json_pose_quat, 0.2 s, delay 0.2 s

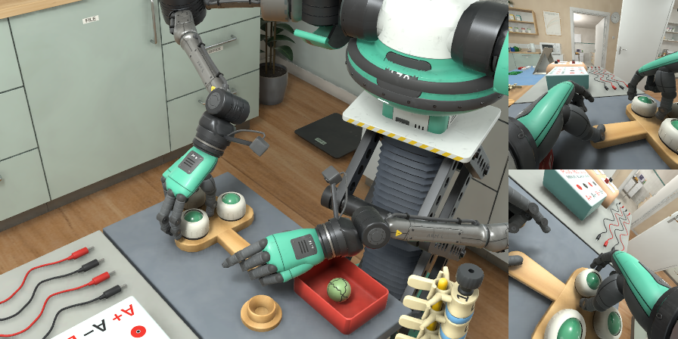R 481 -218 43, 0 -1 -100, 99 -17 0, 68, tips 15 5 125, 24 88 126, 6 88 125, -10 40 65, -22 39 58. L 504 -81 43, 19 -75 -64, -91 11 -40, 36, tips 17 -13 121, 15 -83 126, 7 -44 74, -10 -41 66, -22 -39 59. Base. Camera 1106 372 767, -66 -48 -58, -59 81 1
{"right": {"position": [0.481, -0.218, 0.043], "rotation": [0.004, 0.765, 0.645, -0.004], "gripper": 0.068, "thumb": [0.015, 0.005, 0.125], "index": [0.024, 0.088, 0.126], "middle": [0.006, 0.088, 0.125], "ring": [-0.010, 0.040, 0.065], "little": [-0.022, 0.039, 0.058]}, "left": {"position": [0.504, -0.081, 0.043], "rotation": [0.163, 0.537, -0.728, 0.394], "gripper": 0.036, "thumb": [0.017, -0.013, 0.121], "index": [0.015, -0.083, 0.126], "middle": [0.007, -0.044, 0.074], "ring": [-0.010, -0.041, 0.066], "little": [-0.022, -0.039, 0.059]}, "base": [0.000, 0.000, 0.000]}

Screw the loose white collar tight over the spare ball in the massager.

{"right": {"position": [0.481, -0.217, 0.042], "rotation": [0.001, 0.480, 0.877, -0.003], "middle": [0.006, 0.089, 0.125], "ring": [-0.010, 0.040, 0.066], "little": [-0.021, 0.039, 0.059]}, "left": {"position": [0.505, -0.080, 0.033], "rotation": [0.158, 0.538, -0.730, 0.390], "gripper": 0.047, "thumb": [0.005, -0.001, 0.120], "index": [0.016, -0.084, 0.126], "little": [-0.021, -0.039, 0.059]}}
